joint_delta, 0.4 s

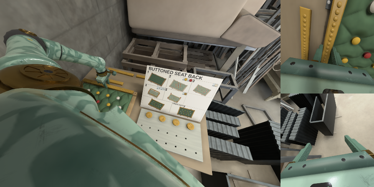R joints -31 18 4 47 21 31 21, 77 -500 655, 64 -37 -68, -65 -74 -21, 110. L joints 55 90 -95 93 101 -56 -44, 267 578 908, -1 3 -100, -90 -44 0, 29. Torso joints 451. Base. Head 43 54. Camera 86 50 1478, 43 40 -81, 68 -73 0

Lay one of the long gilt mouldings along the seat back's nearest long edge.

R501501499498500501501500 L493496497489519525470471 B500500500
